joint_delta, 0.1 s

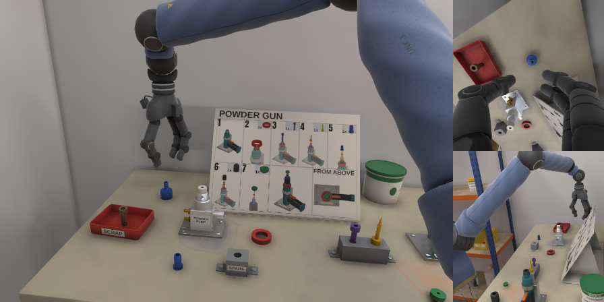R joints -30 142 15 86 -66 44 -143, 772 -591 146, -1 -1 -100, -17 -98 1, 50, tips 0 -37 176, 15 35 178, -15 35 178. Torso joints 457. Base. Camera 261 76 468, 41 -84 -35, -90 -45 3

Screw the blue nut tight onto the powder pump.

R470486513486515478521500t500500500i500499500m500500500 B500500500
